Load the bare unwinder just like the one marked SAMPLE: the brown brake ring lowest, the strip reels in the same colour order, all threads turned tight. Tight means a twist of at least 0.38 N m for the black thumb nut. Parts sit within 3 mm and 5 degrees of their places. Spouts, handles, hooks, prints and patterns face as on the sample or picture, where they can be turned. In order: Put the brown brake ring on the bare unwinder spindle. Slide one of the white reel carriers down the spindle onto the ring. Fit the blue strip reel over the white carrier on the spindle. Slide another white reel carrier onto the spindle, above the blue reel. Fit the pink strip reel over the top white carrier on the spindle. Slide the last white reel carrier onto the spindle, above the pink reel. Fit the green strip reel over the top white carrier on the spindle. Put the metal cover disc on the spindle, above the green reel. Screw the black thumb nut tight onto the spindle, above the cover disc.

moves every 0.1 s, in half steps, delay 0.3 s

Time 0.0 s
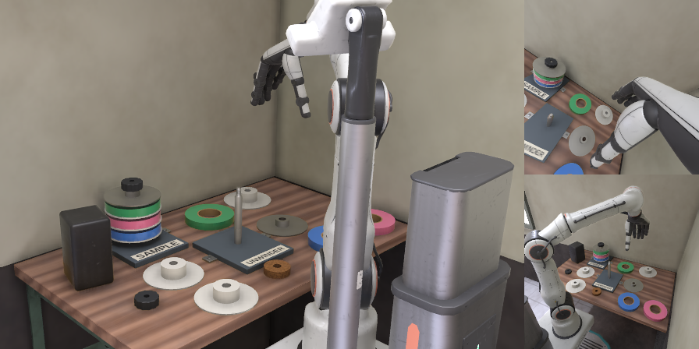C520 R514600662500600499429500570136t521485675i530648677m506649678r482650673l460647646e545571546

hold
B496498500
B487491500
B475483500
R507498499 B464476500
B457471500
B453468500
B453468500
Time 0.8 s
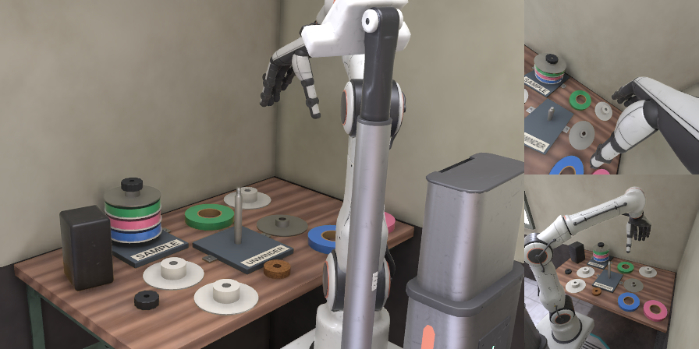C520 R520600661500600499429501570136t521485675i530648677m506649678r482650673l460647646e552571545

B457471500
B464476500
B474483500
B486491500
hold
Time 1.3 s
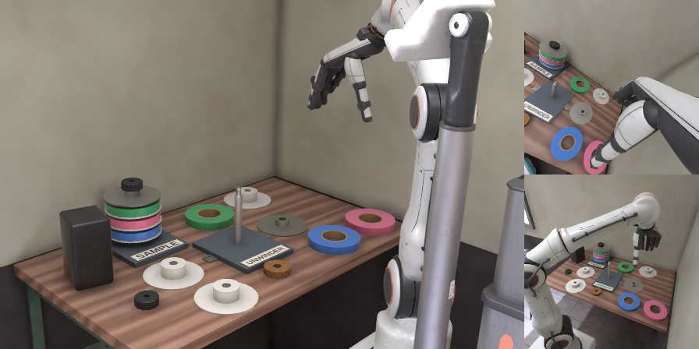C520 R552600655499600499429500570136t521484675i530648677m506649678r482650673l460647646e581571539

hold
hold
hold
hold
Rm500498500
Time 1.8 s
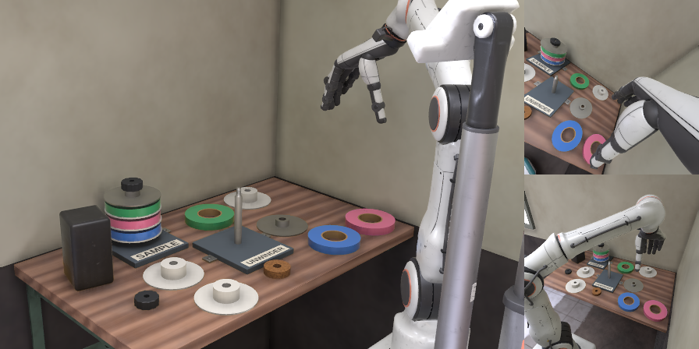C520 R558600654499600499429500570136t521484675i530648677m506649678r482650673l460647646e589571538

Ri497500500m500479499r500489502l500498501
Ri494500500m500442482r500447494l502472509
Ri493500499m502423449r502412457l508428497
Ri494500499m503439433r504425428l510412459
Ri497501500m503472448r502463436l506442434
Rl502480447
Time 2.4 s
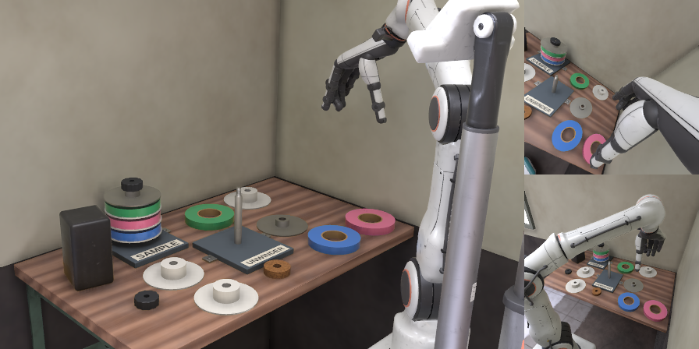C520 R558600654500600499429500570121t521484675i526648677m505606669r482614672l461630653e589571538

Rr501499492l500501475
Rm500500498r501500497l501500496
R494498499500502500500t500505501i500496501m500500499r501501494l501501496
R484496497499508502500t500511501i500490501r500501494l501501497
R470504494498516504500t500512501i500487501
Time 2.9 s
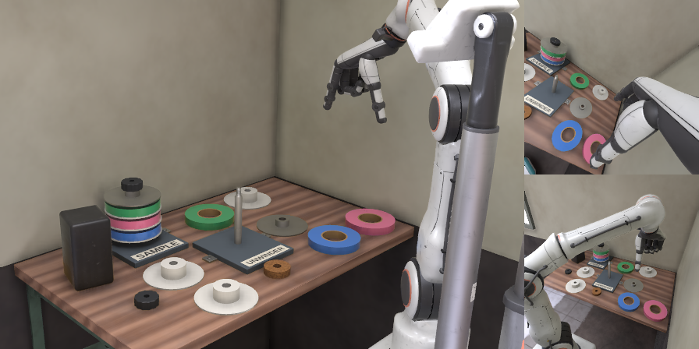C520 R558600654500600499429500570099t521484675i521648677m509562606r486556600l469555588e590571538

R453520490498524504500t500513500i500489499
R439534488498530504500t500512500i500490499
R435544488497532505500t500513500i500488500
R435548488497534505500t500502500i500497500
R436550486499536506500t500511501i500488501m500500498r500500498l500500498
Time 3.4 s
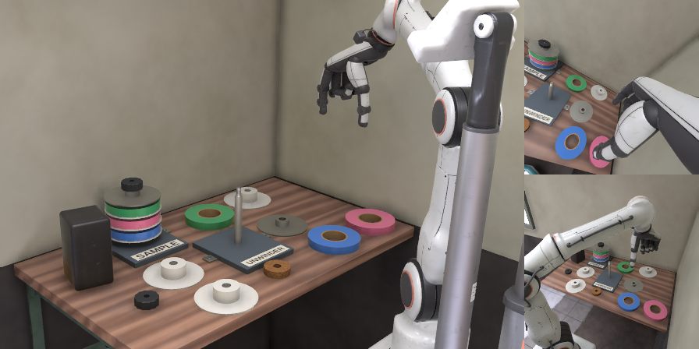C520 R550603652497600497440500580075t522500677i522631678m509562605r486557594l470556585e590571534

R437550482501534507500t500502500i500497500m500499500r500501500l500499500
R442552478501534507500t500504500i500496500m500500501l500500501
R445556471498534508500t500502500m500500501r500500501l500500501
R449556464498534508500t500512499i501486499m500500498r500500498l500501498
R456556458501534507500t500501500i500499500m500500499r500499500l501500500
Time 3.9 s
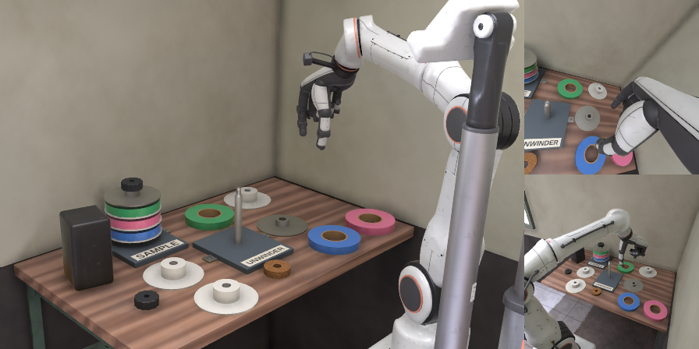C520 R533615649492600497466501594057t522512677i522618678m509562604r486557593l470556584e595572529

R461556452501534507500t500499500i500503500m500500501
R468558447500536509500m500500501r500500501l500500501
R476558444498536508500m500500501
R484554438499534506500
R487552436499534506500
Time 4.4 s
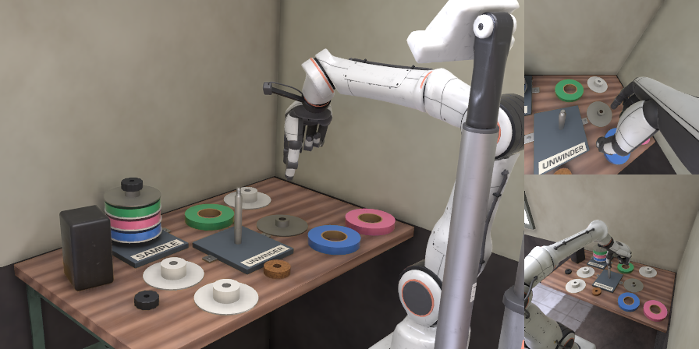C520 R519632637484599501502499600054t522515677i522618678m509562605r486557594l470555585e603573527

R492554434499534506500
R494556435499534506500
R493558437499534506500
R493564441499536506500
R494570448499536506500
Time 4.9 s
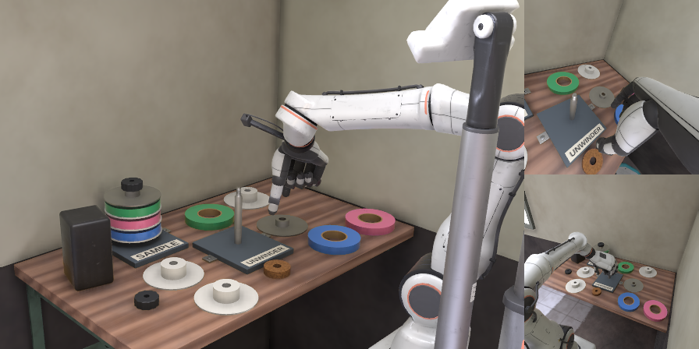C520 R515648620479597509535499594055t522514677i522619678m509562606r486557594l469556584e610574530

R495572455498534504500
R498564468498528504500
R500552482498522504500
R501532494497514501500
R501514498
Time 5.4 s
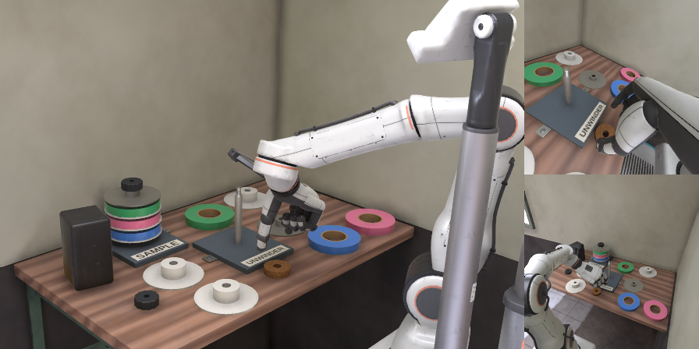C520 R513665606478596519563499577055t522514677i522619678m509562606r486557594l469556584e605572538

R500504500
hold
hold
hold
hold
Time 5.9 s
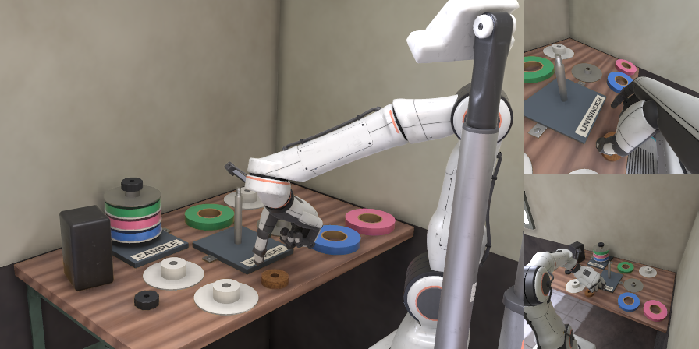C520 R513672605479596520570500572055t522514677i522619678m509562606r486557594l469556584e599571540

R500500496500508500500
R501502489500518500500
R499504484500526500500
R499504479500532500500
R498504477500534500500
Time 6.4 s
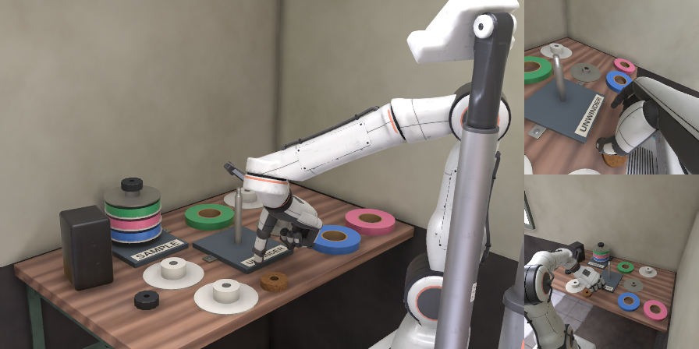C520 R513672604480596521573500569055t522514677i522619678m509562606r486557594l469556584e598571541

R498504477499536502500
R498504477497536501500
R497506479498536499500
R497506479498536499500
R499504479497534501500
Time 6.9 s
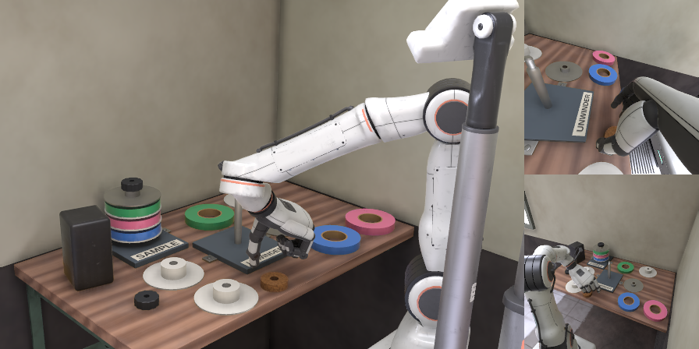C520 R513673598487595527591500543055t522514677i522619678m509562606r486557594l469556584e587570543

R499502479499534502500
R499504479500534500500
R499504484498526499500
R500502491497518501500
R502500496499510502500
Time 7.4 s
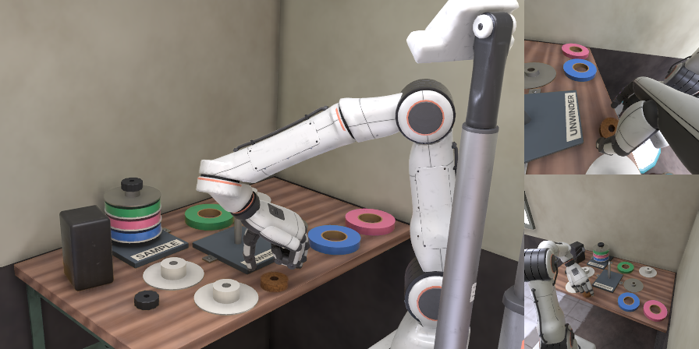C520 R512674592497595530600500510055t522514677i522619678m509562606r486557594l469556584e575572546

R503500499
hold
hold
R502506496t500503500i500497500
R501514494t500505500i500495500
R501518494i500495500
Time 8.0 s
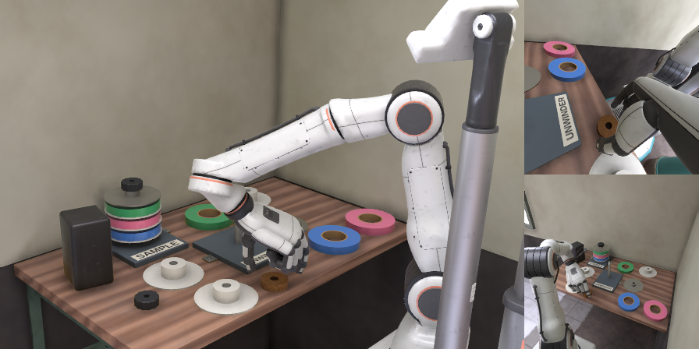C520 R512674590500596529600500498055t522514677i522619678m509562606r486557594l469556584e571572547

R501518494t500504500i500495500
R501518498t500504500i500496500
R500520500i500495500m500500499
R502518501t500516498i501484498m500500496r500501497l501500497
R503516499t500503500i500497500m500501500r499500500l501500500
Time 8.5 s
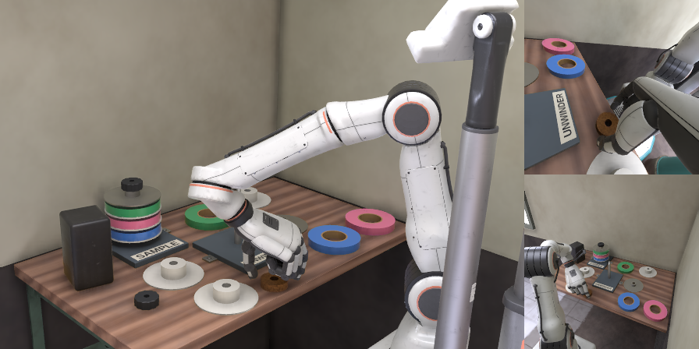C520 R512678589500596529600500498048t522519677i522614678m509562606r486557594l469556584e570573547

R504514500t499499500i499503500m500500501r500500501
R504514502t498496500i498507501
Ri498509501
Rt497495500i498510501
R502512501t498501500i499502501
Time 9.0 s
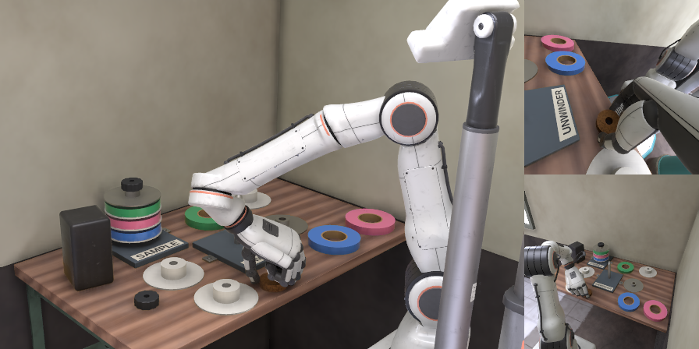C520 R512681588500595530600501498037t523525676i523605677m509562605r486557593l470556584e568573547

R504504502t499508500i500494500m500500497r500500497l500500498
R504496500t500515498i501487498m500499495r500500496l500500496
R504496500t500518498i501485498r500500496l501500496
Rt501518497i502483497m500500495r500500496l501501496
Ri502483497m500500495r500500496l501501496
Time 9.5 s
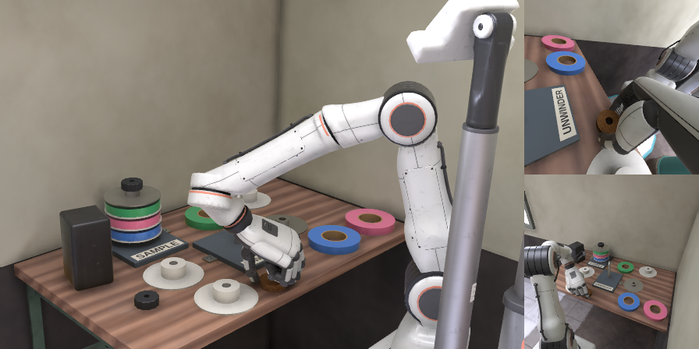C520 R512681589500596529600500498037t522525676i522605678m509562605r486557593l470556584e568573547

Ri502482497r499500496
Rm500500496r499501496l500501497
Rm500500496r500501496l500501497
R502496501
Rm500501496r500501496l500501497
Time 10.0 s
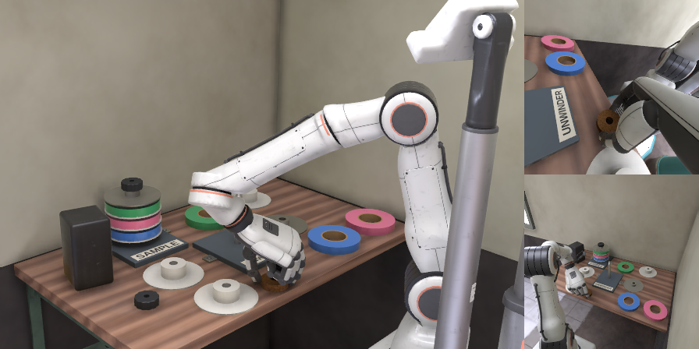C520 R512681589500596529600500498033t522528676i522604678m509561596r486557587l470557578e569573547

hold
hold
R501482503500494500500m500502498r499502499l500501499
R499462506500484500500
R496444512500476500500
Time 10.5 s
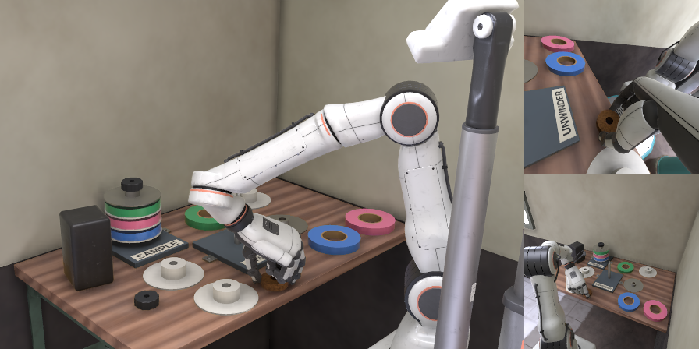C520 R512680589500596529600500498034t522528676i522604678m509562591r486558582l469558574e569573547

R492434521500470500500r500502499
R487432531500468500500
R482432536501466498500
R480436541503466499500
R478438545502468501500
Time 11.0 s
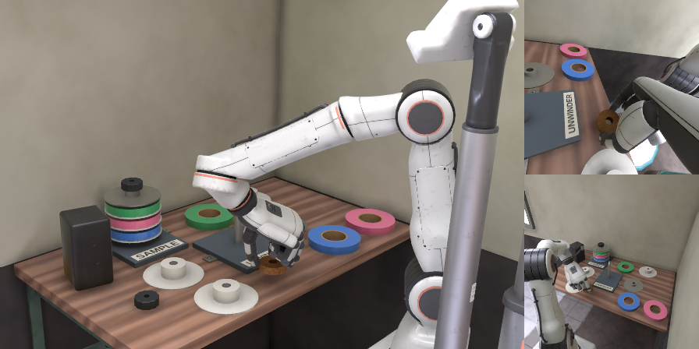C520 R511669591495596528599501515035t522528676i522604678m509564589r486560580l469560572e576571545

R476440548502468501500
R475442550503466499500
R475444550503466499500
R473446549504466502500
R473448551504468502500
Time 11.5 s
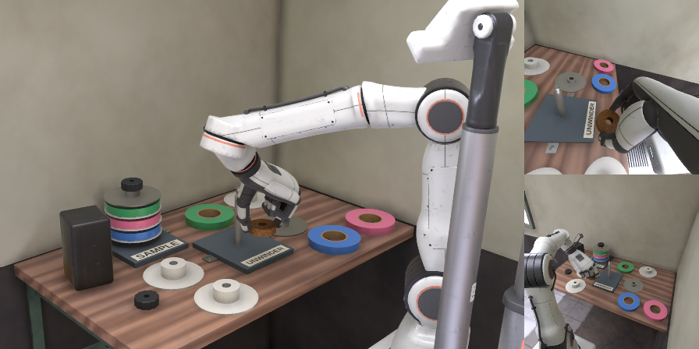C520 R504652603486596525589501546035t522528676i522604678m509564589r486561579l469560572e584571544

R474456548502470501500
R481474538502476501500
R489492523503484504500
R495500511
R498500504502498501500
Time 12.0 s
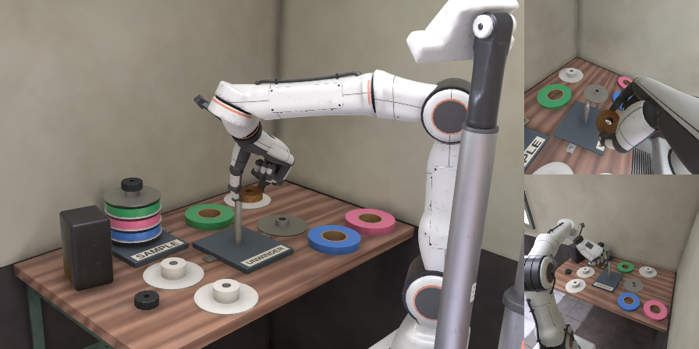C520 R496638616480596519570500571035t522528676i522604678m509564589r486561579l469560572e587570544

hold
R502500501
Rt502517497
hold
R501498503
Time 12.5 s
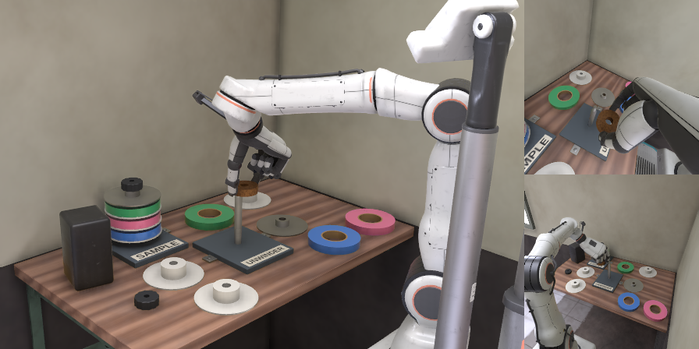C520 R494637619478596518564500577035t522528676i522604678m509564589r486561579l469560572e587570544

R496498518
R491500536
R490502548
R488500552
R489498550
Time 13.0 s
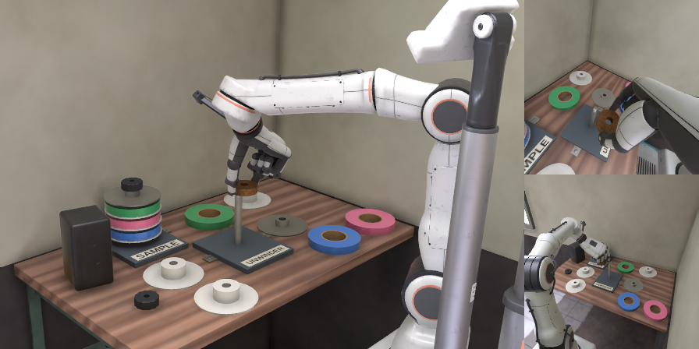C520 R493637621478596519564500576035t522528676i522604678m509564589r486561579l469560572e587570544

R491498540
R496500522
R501504507
R503512499
R502518496
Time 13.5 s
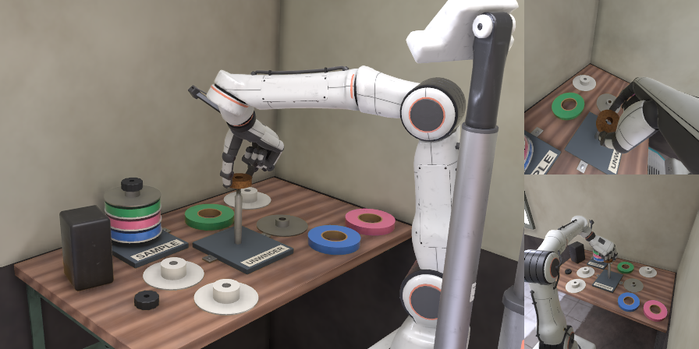C520 R490637634478596518565500576035t522528676i522604678m509564589r486561579l469560572e579571548

R501524498
R502524501
R503532499
R503544499
R500562500
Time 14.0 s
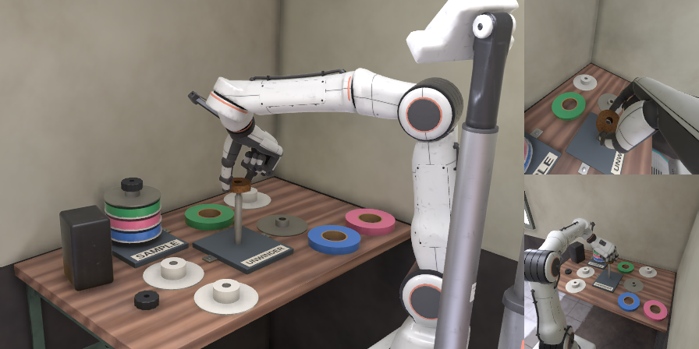C520 R490642635478596519565500576035t522528676i522604678m509564589r486561579l469560572e578571548

R500576500
R500582500
R500580500
R500574500
R500564500
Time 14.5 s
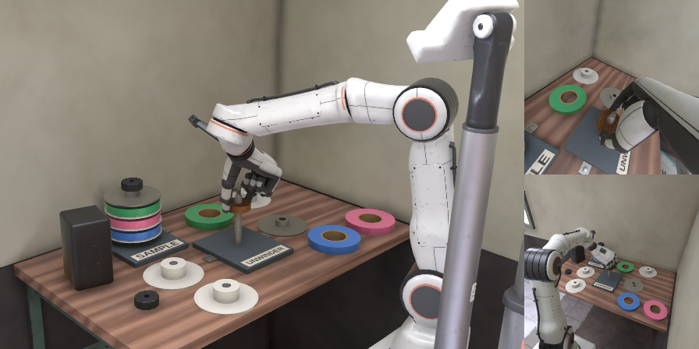C520 R490657635478596519565500576035t522528676i522604678m509564589r486561579l469560572e576572550

R501544498
R500524500
R500508500
hold
hold
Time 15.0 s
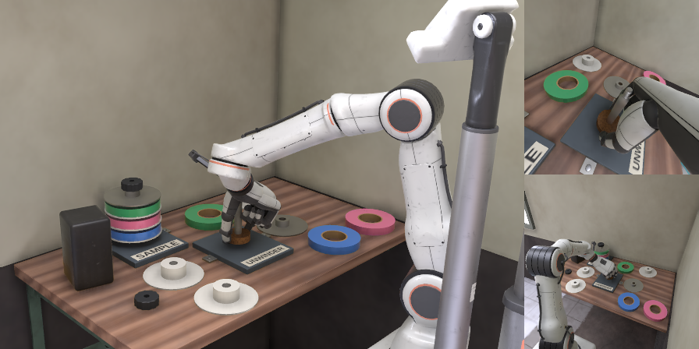C520 R490676635478596519565500576035t522528676i522604678m509564589r486561579l469560572e571573552

R500494500t502513498i501487497
R500492500t501504500i500495500
R500490500t500499500i500501500
R500486500t500499500
R500470500t500498500i501501500
R503450499t500498500i500501500
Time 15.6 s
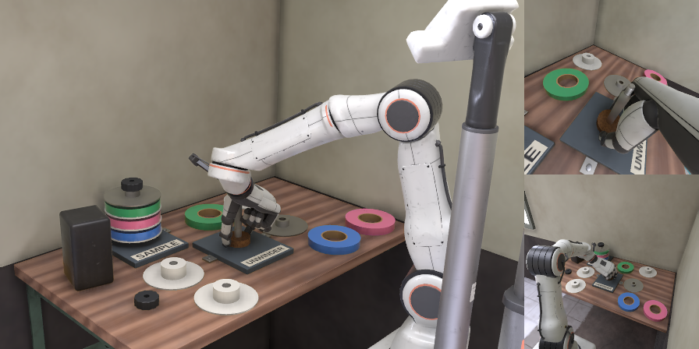C520 R490677635478596519565500576035t522528676i521605678m509564589r486561579l469560572e570573552

R504424497t500494500i500505500m500499503r500499502l500499502
R503406499t500492500i500508500m500499508r500500505l500500504
R502396501m500499508r500499506l500498505
R502396501m500500509r500495506l501497508
R499396497m500500508r500496506
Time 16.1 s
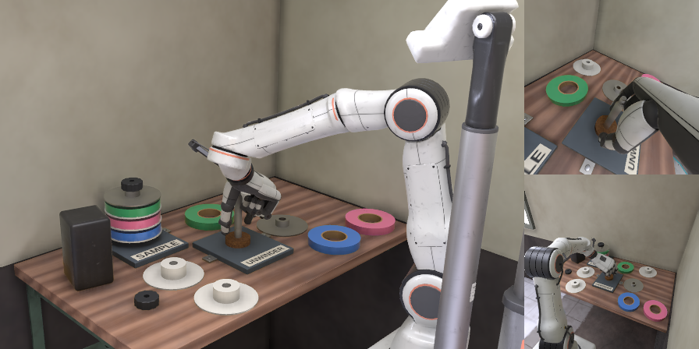C520 R490666635478596519565500576040t521525676i521608678m509564589r486561580l469559573e574572551

R492398489498498499500m500499507r500500505l501500504
R480422477498496499500r500501505l501500502
R467448464m500499502r500500503l501500502
R451482449501496498500m500500501r500500502
R441514440499496497500r500500502l500499502
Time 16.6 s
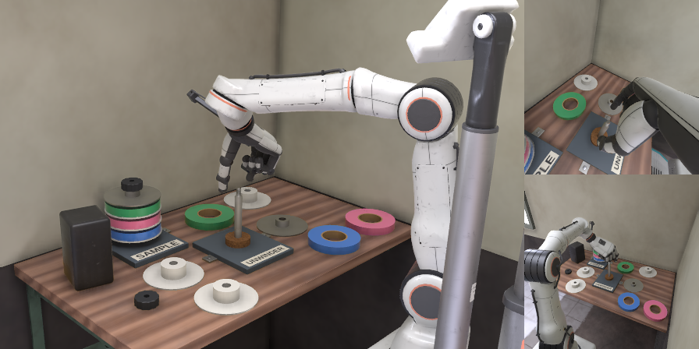C520 R489640634478596518564500577049t521518676i522615678m509563602r486556589l469556581e578571548

R439540439498496499500
R441554440498496499500
R442562440498496499500l501500500
R442566440497494501500
R447568445497494501500
